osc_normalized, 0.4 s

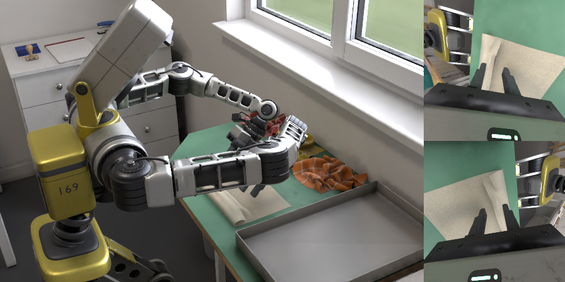R 402 -83 49, -67 1 -75, -75 1 67, 36. L 404 48 49, -66 1 -75, 75 -1 -66, 36. Base. Camera -151 -1078 875, 35 79 -50, 90 -44 -5

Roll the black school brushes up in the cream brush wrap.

[0.179, -0.004, 0.007, -0.006, -0.308, 0.000, 0.31, 0.177, -0.001, 0.009, -0.007, -0.308, -0.001, 0.32, 0.000, 0.000, 0.000]
